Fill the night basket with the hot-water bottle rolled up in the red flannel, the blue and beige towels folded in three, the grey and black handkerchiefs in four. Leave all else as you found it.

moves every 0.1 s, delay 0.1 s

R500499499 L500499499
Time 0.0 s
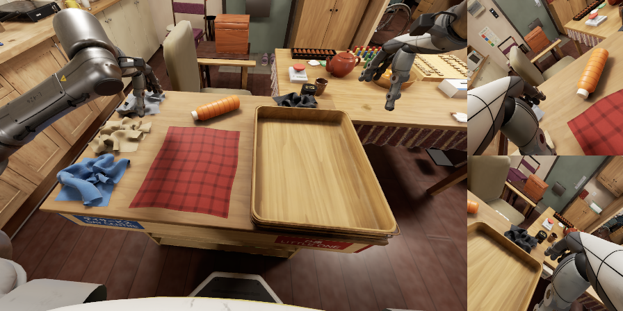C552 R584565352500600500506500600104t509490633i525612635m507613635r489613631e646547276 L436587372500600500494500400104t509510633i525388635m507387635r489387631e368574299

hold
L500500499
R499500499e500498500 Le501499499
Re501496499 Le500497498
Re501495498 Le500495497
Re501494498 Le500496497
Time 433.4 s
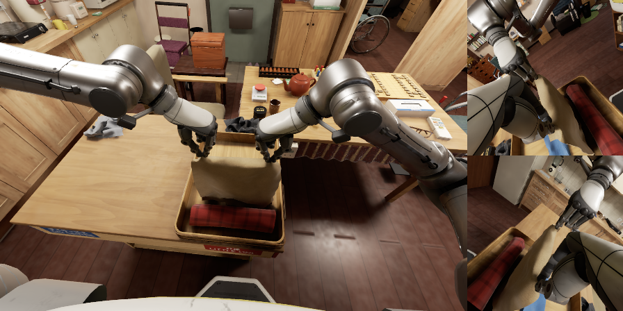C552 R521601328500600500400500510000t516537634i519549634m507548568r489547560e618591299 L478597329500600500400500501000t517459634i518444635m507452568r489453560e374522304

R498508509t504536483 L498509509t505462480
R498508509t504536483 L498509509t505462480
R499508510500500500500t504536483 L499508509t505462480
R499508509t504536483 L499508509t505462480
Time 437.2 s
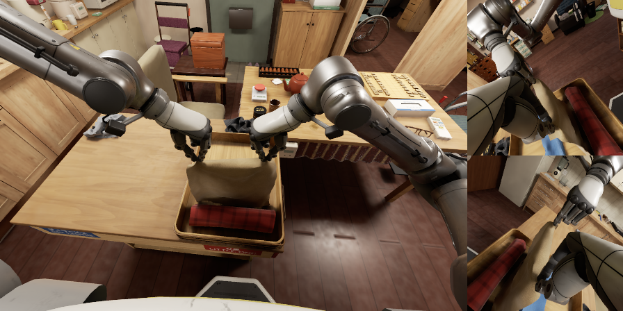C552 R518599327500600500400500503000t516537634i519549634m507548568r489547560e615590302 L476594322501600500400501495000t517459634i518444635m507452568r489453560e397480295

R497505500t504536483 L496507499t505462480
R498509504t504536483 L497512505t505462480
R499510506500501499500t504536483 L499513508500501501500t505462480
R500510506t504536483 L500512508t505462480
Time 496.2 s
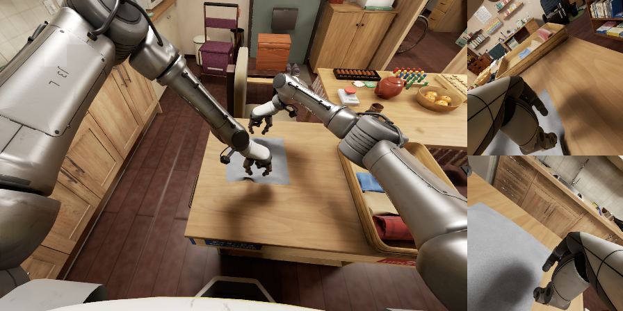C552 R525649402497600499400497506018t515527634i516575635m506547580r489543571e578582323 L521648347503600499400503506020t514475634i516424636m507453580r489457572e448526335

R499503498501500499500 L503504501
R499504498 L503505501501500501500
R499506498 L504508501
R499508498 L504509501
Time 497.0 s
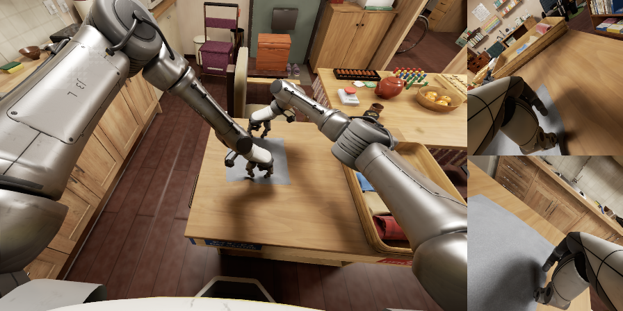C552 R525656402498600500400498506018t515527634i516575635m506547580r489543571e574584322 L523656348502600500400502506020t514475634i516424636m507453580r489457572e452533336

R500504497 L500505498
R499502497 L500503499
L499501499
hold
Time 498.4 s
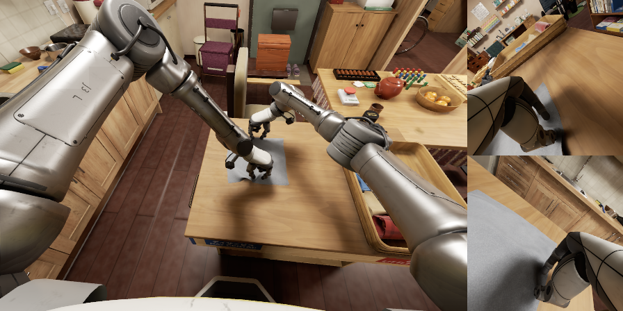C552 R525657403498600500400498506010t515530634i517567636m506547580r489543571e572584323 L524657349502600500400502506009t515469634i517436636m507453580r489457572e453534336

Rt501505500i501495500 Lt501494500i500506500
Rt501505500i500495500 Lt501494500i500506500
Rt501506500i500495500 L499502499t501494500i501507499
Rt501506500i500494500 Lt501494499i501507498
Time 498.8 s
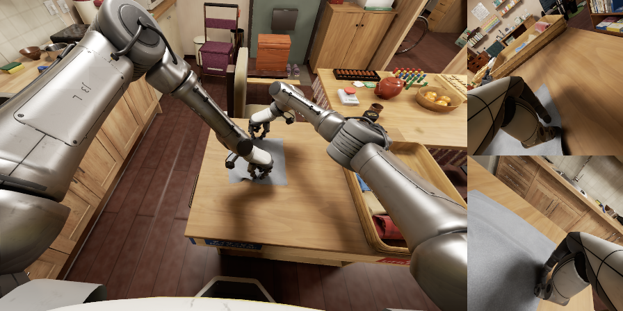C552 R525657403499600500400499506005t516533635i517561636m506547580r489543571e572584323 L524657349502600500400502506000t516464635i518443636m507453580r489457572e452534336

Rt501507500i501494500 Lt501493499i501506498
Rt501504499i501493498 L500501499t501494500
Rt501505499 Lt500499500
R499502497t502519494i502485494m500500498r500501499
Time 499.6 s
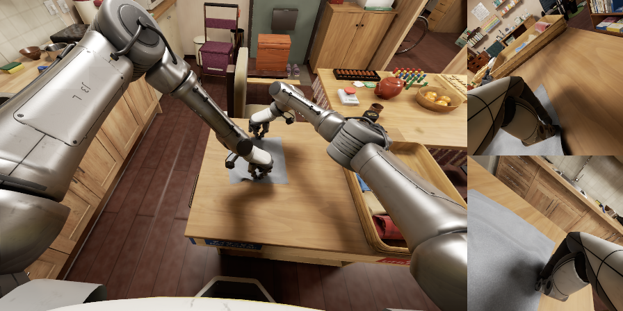C552 R525657403498600500400498506000t517539635i519547633m507547576r489543568e572584323 L524657349502600500400502506000t516462635i518446635m507453580r489457571e452534336

Rt506541480m500500497r500500497 Lt504464484i506530483
Rt505541480m500500497r500501497 Lt505461481i507534480m500500496r500500497
Rt505541480i507469479m500500497r500501497 Lt505462481m500500497r500500497
Rt505541480m500500497r500501497 Lt505462481m500500497r500500497
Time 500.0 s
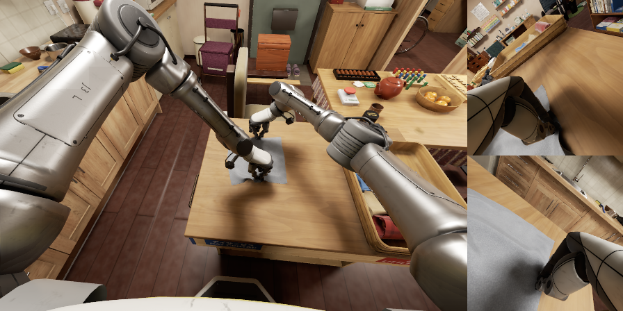C552 R525657403498600500400498506000t517539635i519548633m507547572r489544564e572584323 L524657349502600500400502506000t517460634i518447635m507453576r489457567e452534336

Rt505541480i507468479m500500497r500501497 Lt505462481i507534479m500500497r500500497
Rt505540480m500501497r500501498 Lt505462481i507535479m500500497r500499497
Rt505540480r500501499 Lt505462481m500500497r500499497
Rt505540480m500501498r500501499 Lt505462481m500500497r500499497
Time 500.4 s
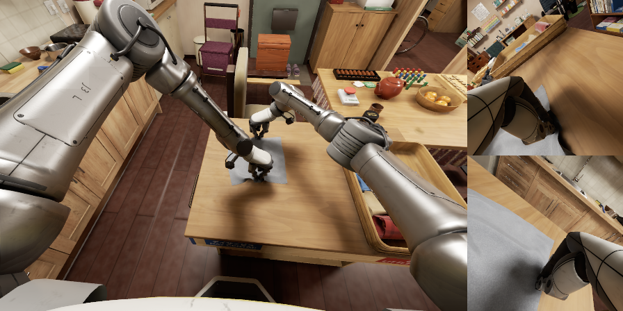C552 R525657403498600500400498506000t517540635i519549633m507548568r489546561e572584323 L524657349502600500400502506000t517460634i519447635m507453572r489456563e452534336

Rt505540480m500501499 Lt505462481m500500497r500499498
Rt505540480 L499502498t505461481m500499497
Rt505540480 Lt505461481r500498499
Rt505540480 Lt505461481m500499499
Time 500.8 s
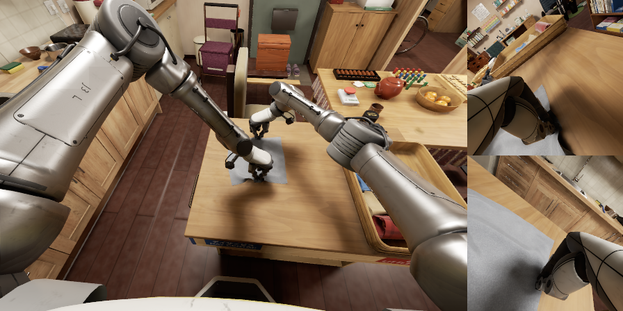C552 R525657403498600500400498506000t517540635i519549633m507549567r489546560e572584323 L524657349502600500400502506000t517459635i519446635m507452568r489454561e452534336

Rt505540480 Lt505462480
Rt505540480 Lt505462480
Rt505540480 Lt505462480
Rt505540480 Lt505462480
Rt505540480 Lt505462480
Rt505540480 L500501499t505462480
Rt505540480 Lt505462480
Rt505540480 L499502499t505462480
Rt505540480 Lt505462480
Rt505540480 Lt505462480
Rt505540480 Lt505462480
Rt505540480 Lt505462480
Rt505540480 L500501499t505462480
Rt505540480 Lt505462480
Rt505540480 Lt505462480
Rt505540480 Lt505462480
Rt505540480 L499502499t505462480
Rt505540480 Lt505462480
Rt505540480 Lt505462480
Rt505540480 Lt505462480
Rt505540480 Lt505462480
Rt505540480 L500501499t505462480
Rt505540480 Lt505462480
Rt505540480 Lt505462480
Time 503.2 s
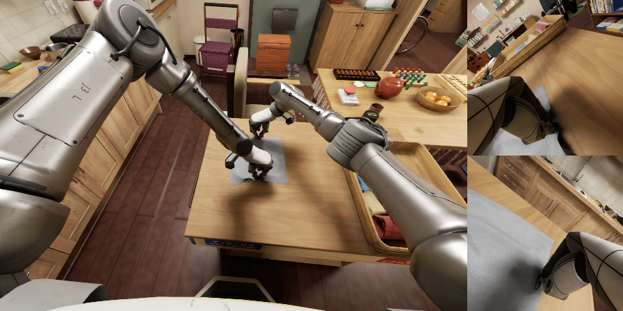C552 R525657403498600500400498506000t517540635i519549634m507549567r489546560e572584323 L524657349502600500400502506000t517459634i519446635m507452568r489453561e452534336

Rt505540480 L499502499t505462480
Rt505540480 Lt505462480
Rt505540480 Lt505462480
Rt505540480 L500501499t505462480
Rt505540480 Lt505462480
Rt505540480 Lt505462480
Rt505540480 L499502499t505462480
Rt505540480 Lt505462480
Rt505540480 Lt505462480
Rt505540480 Lt505462480
Rt505540480 Lt505462480
Rt505540480 Lt505462480
Rt505540480 Lt505462480
Rt505540480 Lt505462480
Rt505540480 Lt505462480
Rt505540480 Lt505462480
Rt505540480 L500501499t505462480
R500500497t505540480 L500499498t505462480
R500498497t505540480 L500497498t505462480
R500495497500500500500t505540480 L499494499t505462480
R499492497t505540480 L499492499500499501500t505462480
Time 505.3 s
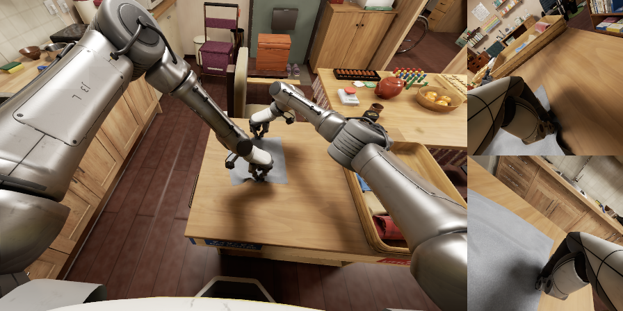C552 R525657402498600500400498506000t517540635i519549634m507549567r489546560e573584322 L524657348502600500400502506000t517459634i519446635m507452568r489453561e452533336

R499489497t505540480 L500490498t505462480
R500489497500500499500t505540480 L500489497500500501500t505462480
R500490497t505540480 L500490498t505462480
R499491497t503515495i501494497m500500499r500501499 L500492499t505462480
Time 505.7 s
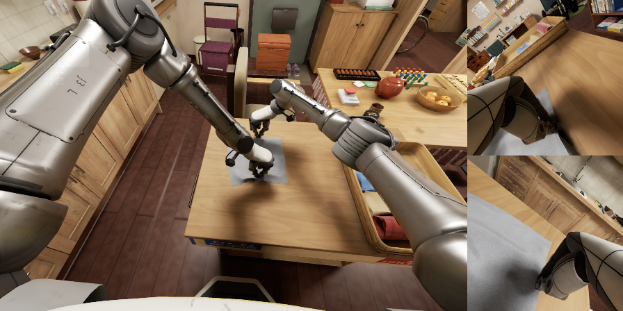C552 R525653402499600500400499505000t517540635i519549634m507549567r489546560e575583323 L523653348501600500400501505000t517459634i519446635m507452568r489453561e453529335

R499493498t502512496i501497498m500501497r500501498 L500494499t505462480
R500495498t503513495i502495497r500501498 L499496499500500501500t505462480
Rt502509497i501495498m500501497r500501498 L499497498t505462480
Rt501503499i499500500m500500501r500501500 Lt505462480
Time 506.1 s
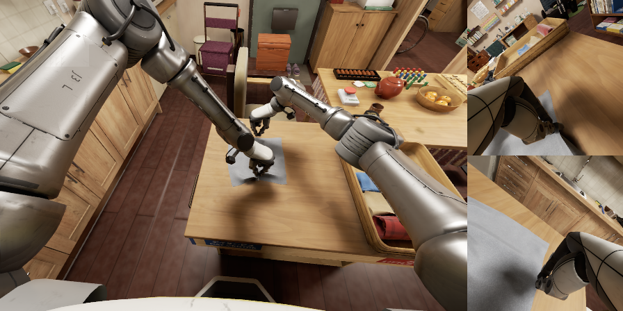C552 R525651402499600500400499505000t517542634i520553634m507550565r489547558e577583322 L523650348500600500400500505000t517459634i519446635m507452568r489453561e454527334

Ri499500500m500499504r500499503 Lt505462480
R499499498m500498506r500498504 L500500499t505462480
Rt500503499i501500500m500499505r500498504 Lt505462480
Rt499496499i499506501m500499505r500499504 Lt505462480
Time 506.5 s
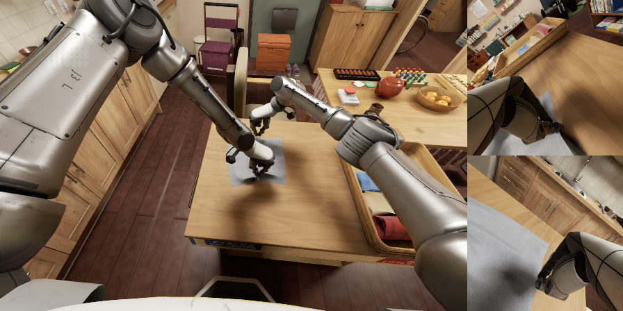C552 R525651402499600500400499505000t517541634i519555635m507548569r489546561e576583322 L523650348500600500400500505000t517459634i519446635m507452568r489453561e454527334

Rt498485500i498519502m500499507r500499506 Lt505462480
Rt496479500i497525500m500499508r500498507 Lt505462480
Rt497483500i498520499m500500506r500499506 Lt505462480
Lt505462480
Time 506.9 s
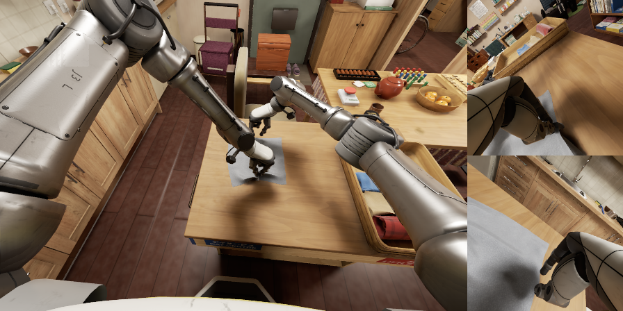C552 R525651402499600500400499505020t514525634i517576636m507547578r489544569e576583322 L523650348500600500400500505000t517459634i519446635m507452568r489453561e454527334

Rt500498500 Lt505462480
Ri500500501m500500501 Lt505462480
Ri500499500 Lt505462480
Lt505462480
Lt505462480
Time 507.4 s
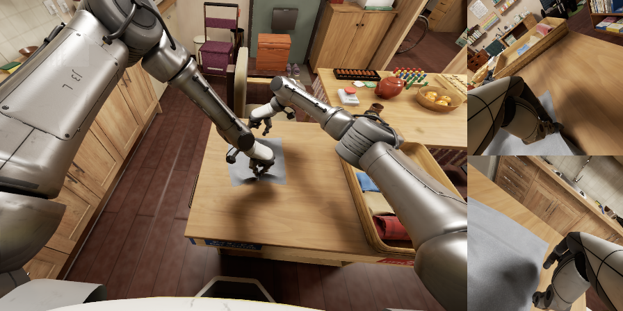C552 R525651402499600500400499505028t514520634i516581635m507547580r489544571e576583322 L523650348500600500400500505000t517459634i519446635m507452568r489453561e454527334

R499499497501499500500 Lt505462480
R498499496t500501500i500499500 Lt505462480
R498500495500498500500 Lt505462480
R497501495500497501500 Lt505462480
R496502494500497501500 Lt505462480
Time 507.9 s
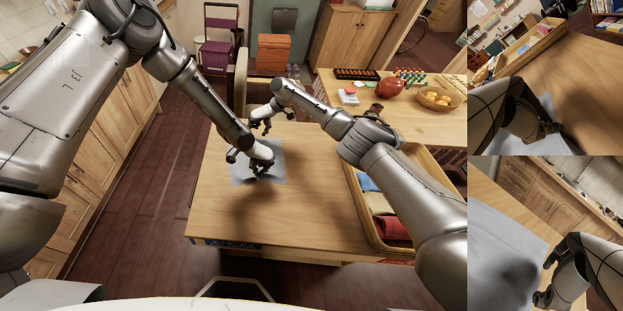C552 R524651401499600500400499503027t514521634i516580635m507547580r489544571e576583322 L523650348500600500400500505000t517459634i519446635m507452568r489453561e454527334

R496504494500498501500 Lt505462480
R497505495 Lt505462480
R498506496 Lt505462480
R499505496 Lt505462480
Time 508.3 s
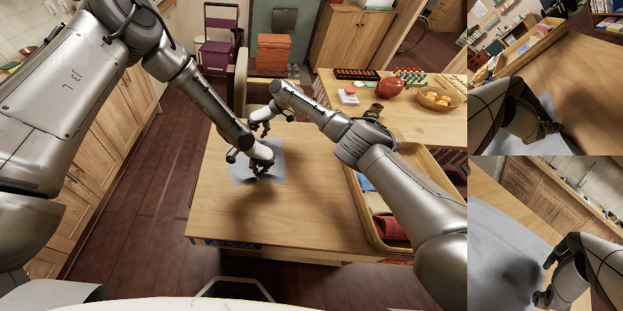C552 R523654400498600500400498500027t514521634i516580635m507547580r489544571e575585322 L523650348500600500400500505000t517459634i519446635m507452568r489453561e454527334

R499505497 Lt505462480
R500504497 Lt505462480
R500503497 Lt505462480
R500502498 Lt505462480
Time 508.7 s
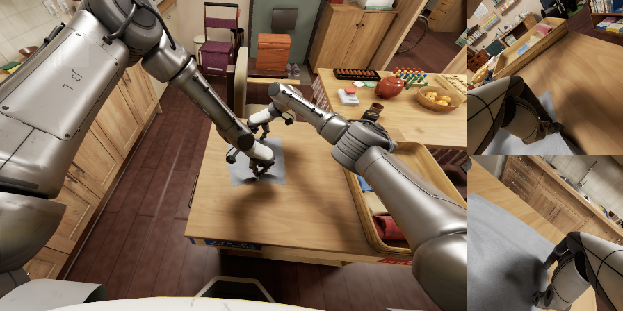C552 R523657399497600500400497500027t514521634i516580635m507547580r489544571e575586321 L523651348500600500400500505000t517459634i519446635m507452568r489453561e454527334

R499501498 Lt505462480
Lt505462480
Lt505462480
Lt505462480
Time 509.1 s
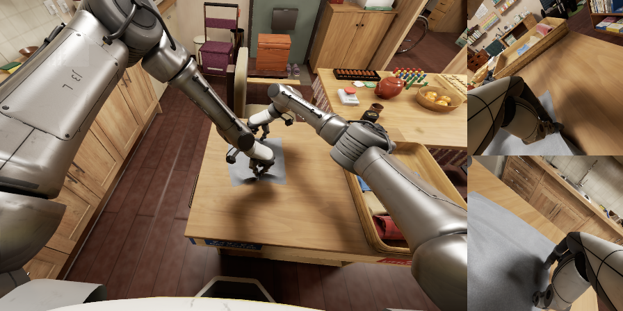C552 R523657400498600500400498501027t514521634i516580635m507547580r489544571e574586322 L523651348500600500400500505000t517459634i519446635m507452568r489453561e454527335

Rt500500501 Lt505462480
Rt500501501i500499500 Lt505462480
Rt501504500i500495500 Lt505462480
R500501498t501506500 Lt505462480
Ri500495500 Lt505462480
Rt501505500i500495500 Lt505462480
Rt501505500i500495500 Lt505462480
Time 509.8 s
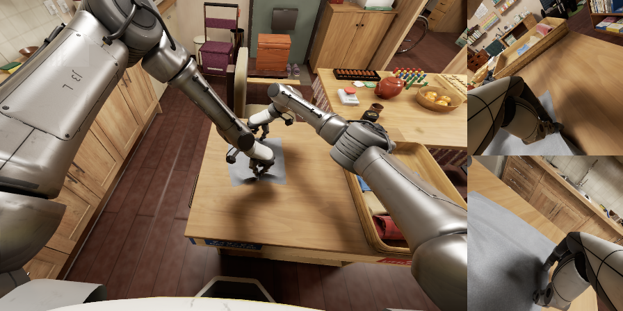C552 R523657400498600500400498501020t514525634i517575635m507547580r489544571e574586322 L523651348500600500400500505000t517459634i519446635m507452568r489453561e454527335

Rt501505500i500495500 Lt505462480
Rt501505500i500495500 Lt505462480
Rt501506500i500495500 Lt505462480
Rt501506500i500495500 Lt505462480
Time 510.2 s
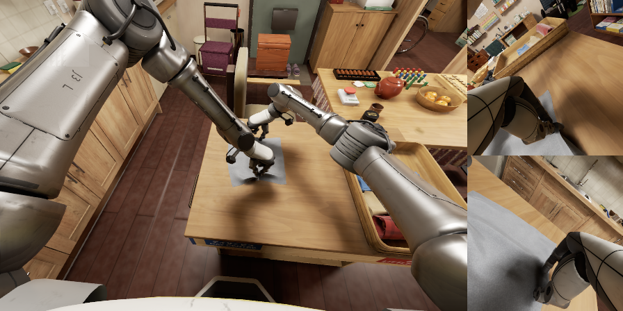C552 R523657400498600500400498501014t515528635i517568636m507547580r489544571e574586322 L523651348500600500400500505000t517459634i519446635m507452568r489453561e454527335

Rt501506500i500495500 Lt505462480
Rt501506500i500495500 Lt505462480
Rt501506500i501494500 Lt505462480
R499501497t501507500i501494500 Lt505462480
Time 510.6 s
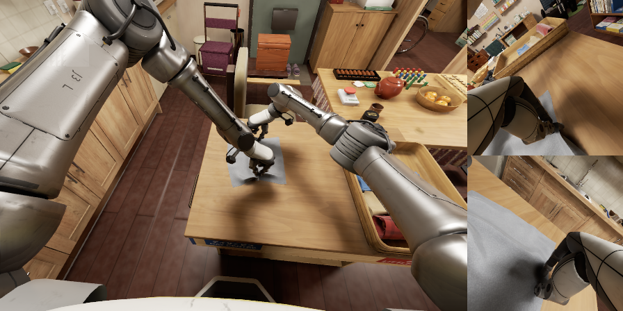C552 R523657400498600500400498501005t516534635i517562636m507547580r489544571e574586322 L523651348500600500400500505000t517459634i519446635m507452568r489453561e454527335

Rt501507500i501494500 Lt505462480
Rt501507499i501494499 Lt505462480
Rt501506499i501493498 Lt505462480
Rt501510497i501491497 Lt505462480
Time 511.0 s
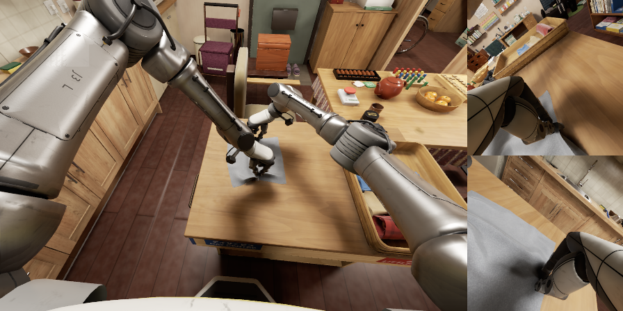C552 R523657400498600500400498500000t517539635i518557636m507547580r489544571e574586322 L523650348500600500400500505000t517459634i519446635m507452568r489453561e454527335

Rt503523491i504478490m500500497r500500498 Lt505462480
Rt505536483i507466482r500500497 Lt505462480
Rt505539480i508463478m500500496r500500497 Lt505462480
Rt505539480m500500497r500500497 Lt505462480
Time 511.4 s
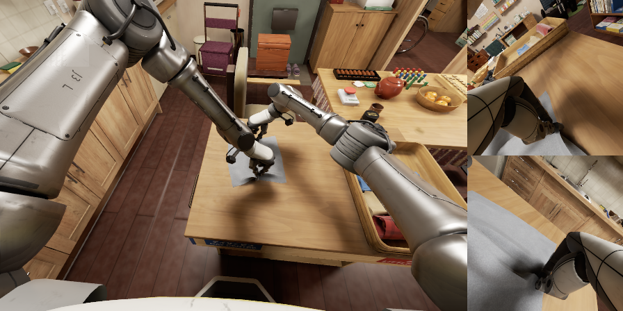C552 R523657400498600500400498500000t517540635i518555635m507547578r489544569e574586322 L523651348500600500400500505000t517459634i519446635m507452568r489453561e454527335

Rt505539480m500500497r500500497 Lt505462480
Rt505539480m500500497r500500497 Lt505462480
Rt505539480m500500497r500501497 Lt505462480
R499502498t505539480i508463478m500500497r500501497 Lt505462480
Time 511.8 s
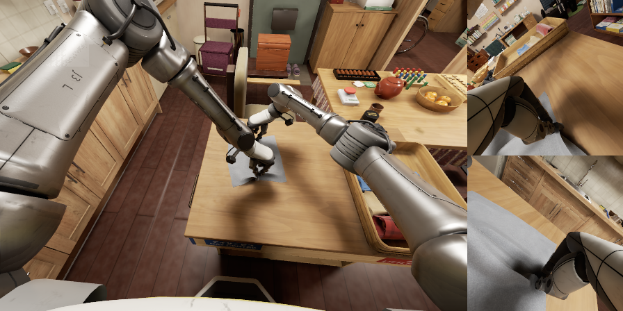C552 R523657400498600500400498501000t517540635i518555636m507547573r489544565e574586322 L523650348500600500400500505000t517459634i519446635m507452568r489453561e454527335

Rt505539480m500500497r500501497 Lt505462480
Rt505539480m500500497r500501497 Lt505462480
R500501498t505539480m500501497 Lt505462480
Rt505539480r500501499 Lt505462480
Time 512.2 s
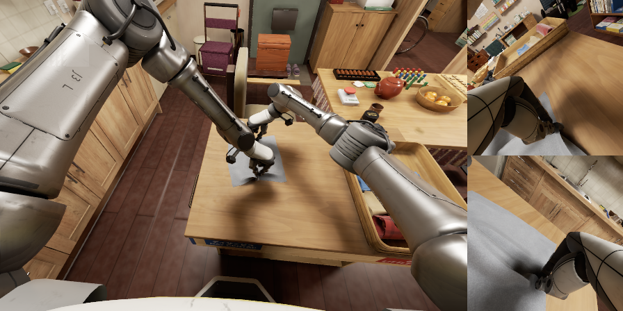C552 R523657400498600500400498500000t517541635i518555636m507547570r489546561e574586322 L523650348500600500400500505000t517459634i519446635m507452568r489453561e454527335

Rt505539480 Lt505462480
Rt505539480 Lt505462480
Rt505539480 Lt505462480
Rt505539480 Lt505462480
Rt505539480 Lt505462480
Rt505539480 Lt505462480
Rt505539480 Lt505462480
Rt505539480 Lt505462480i507536478
Rt505539480 Lt505462480
Rt505539480 Lt505462480
Rt505539480 Lt505462480
Rt505539480 Lt505462480
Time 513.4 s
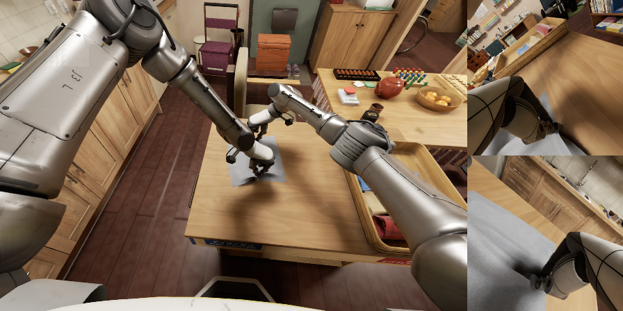C552 R523657400498600500400498500000t517541635i518555636m507548568r489546560e574586322 L523651348500600500400500505000t517459634i519446635m507452568r489453561e454527335

Rt505539480 Lt505462481
Rt505539480 Lt505462481
Rt505539480 Lt505462480
R500500497t505539480 Lt505462480
R500498498t505539480 Lt505462480
R500495498500500499500t505539480 Lt505462481
R500493498500501499500t505539480 Lt505462481
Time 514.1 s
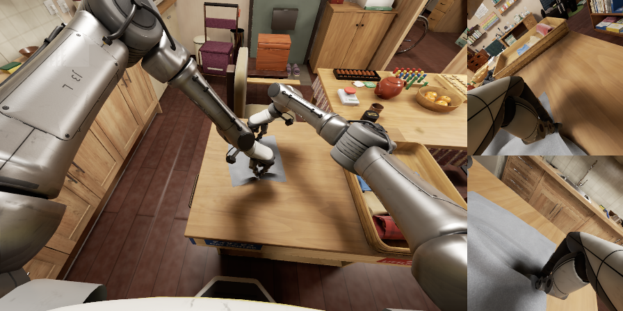C552 R523656400498600500400498501000t517541635i518555636m507548568r489546560e575586322 L523651348500600500400500505000t517459634i519447635m507452568r489453561e454527335

R500491498500502499500t505539480 Lt505462480
R500489498t505539480 Lt505462480
R500489498500501499500t505539480 Lt505462480
R500491498t505539480 Lt505462480
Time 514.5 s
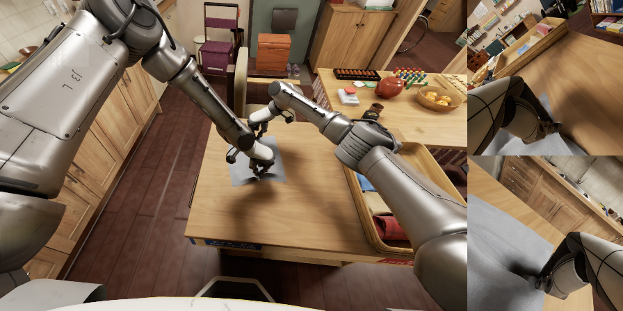C552 R523653400499600500400499502000t517541635i518555635m507548568r489546560e577585321 L523650348500600500400500505000t517459634i519447635m507452568r489453561e454527334

R500493498t505539480 Lt505462480
Rt505539480 Lt505462480
R499497499500501500500t505539480 Lt505462480
Rt505539480 Lt505462480
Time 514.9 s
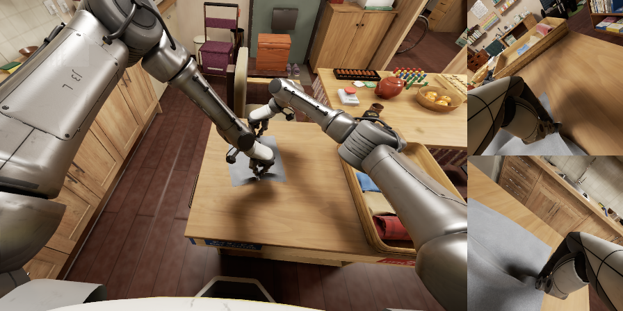C552 R523651400500600500400500503000t517541635i518555635m507548568r489546560e578584321 L523650348500600500400500505000t517459634i519447635m507452568r489453561e454527334

Rt505539480 Lt505462480
Rt505539480 Lt505462480
Rt505539480 Lt505462480
Rt505539480 Lt505462480
R500499498t505539480 Lt505462480
Rt505539480 Lt505462480
R501499498t505539480 Lt505462480
Rt505539480 Lt505462480
Rt505539480 Lt505462480
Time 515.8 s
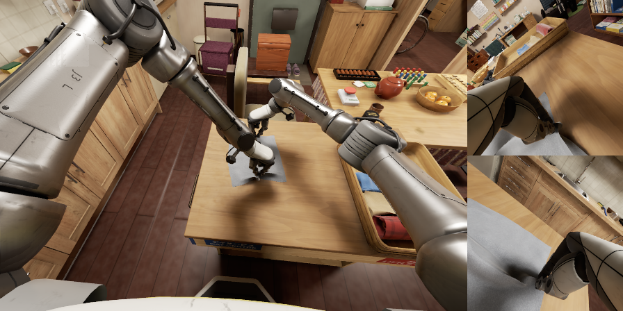C552 R524651400500600500400500504000t517541635i518555635m507548568r489546560e579584321 L523650348500600500400500505000t517459634i519447635m507452568r489453561e454527334

R499499498t505539480 Lt505462480
R499497498t505539480 L499497498t505462480
R499493498t505539480 L499493498t505462480
R499488497t505539480 L499489497t505462480
R499485497t505539480 L499486497t505462480
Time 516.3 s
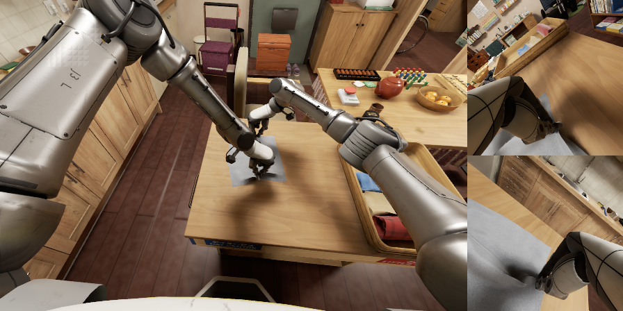C552 R523649399500600500400500504000t517541635i518555635m507548568r489546560e580584321 L523649348500600500400500505000t517459634i519447635m507452568r489453561e453524334

R499482497500501499500t505539480 L498483497t505462480
R499479497t505539480 L496480496t505462480
R498477497500501500500t505539480 L494478496t505462480
R497476497t505539480 L493478495t505462480
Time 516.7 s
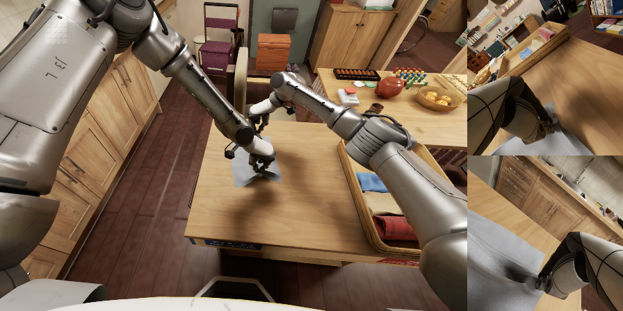C552 R523642399501600500400501505000t517541635i518555635m507548568r489546560e583581321 L522641347500600500400500505000t517459634i519446635m507452568r489453561e451517332

R496477496t505539480 L492478496t505462480
R494479496t505539480e500488504 L491479496t505462480
R492479497t505539480 L489480496t505462480
R489480497t505539480 L487481496t505462480
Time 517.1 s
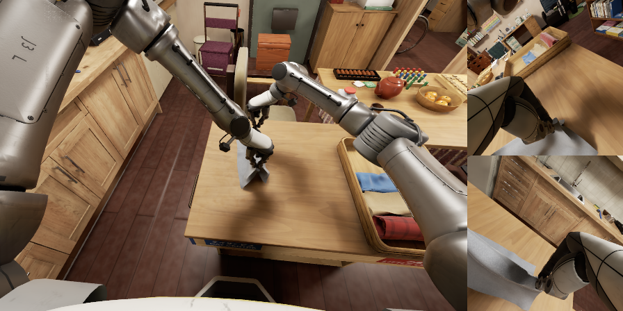C552 R521632398501600500400501505000t517541635i518555635m507548568r489546560e586576322 L519632346500600500400500505000t517459634i519446635m507452568r489453561e445510330

R486482497t505539480 L486482496t505462480
R485483497t505539480 L485484497t505462480
R486486497t505539480 L486487497t505462480
R488489497t505539480 L489489497t505462480
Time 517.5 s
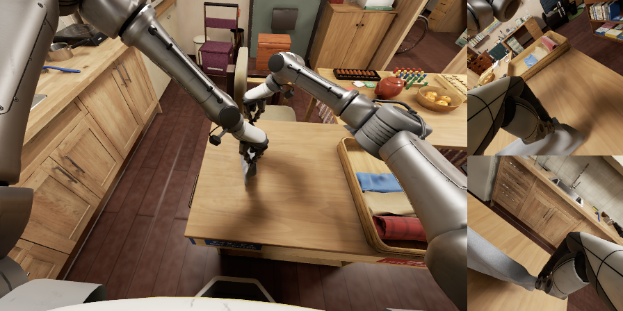C552 R516625397501600500400501505000t517541635i518555635m507548568r489546560e584574324 L513625345500600500400500505000t517459634i519446635m507452568r489453561e438504327

R490491497t505539480 L491492498t505462480
R493493498t505539480 L493494498t505462480
R496496498t505539480 L496496498t505462480
R498498498t505539480 Lt505462480
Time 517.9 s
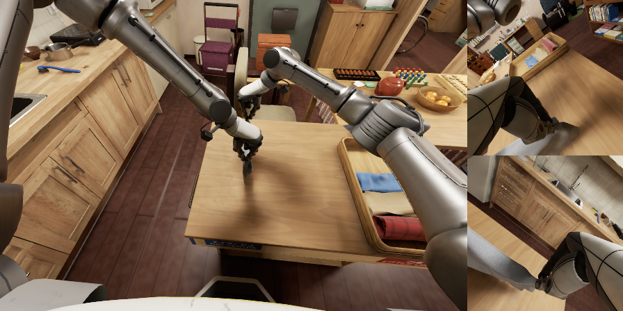C552 R512622397501600500400501505000t517541635i518555635m507548568r489546560e583573324 L509622344500600500400500505000t517459634i519446635m507452568r489453561e434503326

Rt505539480 Lt505462480
Rt505539480 Lt505462480
Rt505539480 Lt505462480
Rt505539480 Lt505462480
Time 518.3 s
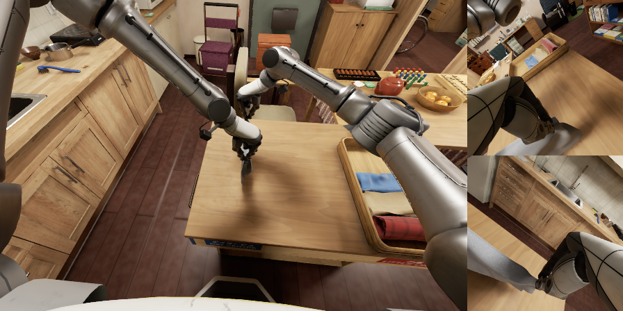C552 R511622397500600500400501505000t517541635i518555635m507548568r489546560e583573324 L509622344500600500400500505000t517459634i519446635m507452568r489453561e434503326

Rt505539480 Lt505462480
Rt505539480 Lt505462480
Rt505539480 Lt505462480
Rt505539480 Lt505462480
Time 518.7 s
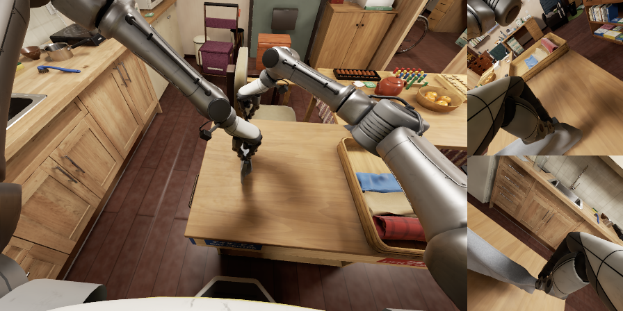C552 R512622397500600500400500505000t517541635i518555635m507548568r489546560e583573324 L509622344500600500400500505000t517459634i519446635m507452568r489453561e434503326

Rt505539480 Lt505462480
Rt505539480 Lt505462480
Rt505539480 Lt505462480
Rt505539480 Lt505462480
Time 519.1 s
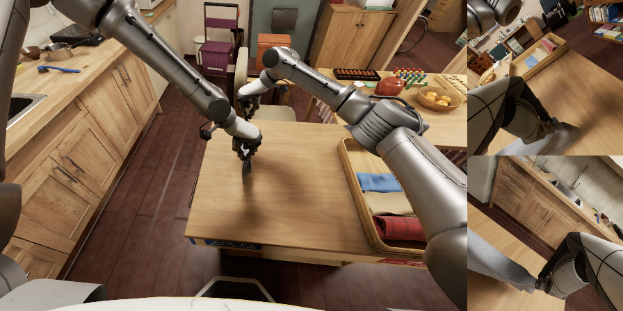C552 R512622397500600500400500505000t517541635i518555635m507548568r489546560e583573324 L509622344500600500400500505000t517459634i519446635m507452568r489453561e434503326

Rt505539480 Lt505462480
Rt505539480 Lt505462480
Rt505539480 Lt505462480
Rt505539480 Lt505462480
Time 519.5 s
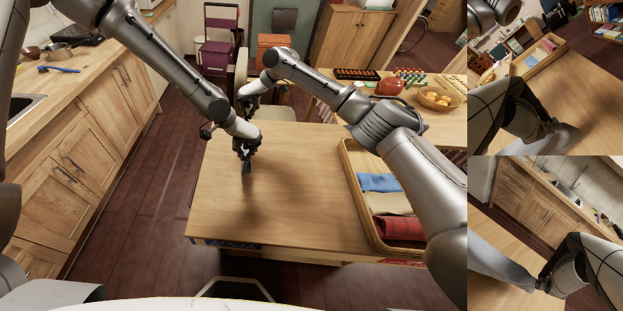C552 R512622397500600500400500505000t517541635i518555635m507548568r489546560e583573324 L509622344500600500400500505000t517459634i519446635m507452568r489453561e434503326

Rt505539480 Lt505462480
Rt505539480 Lt505462480
Rt505539480 Lt505462480
Rt505539480 Lt505462480
Rt505539480 Lt505462480
Rt505539480 Lt505462480e490509503
Rt505539480 Lt505462480
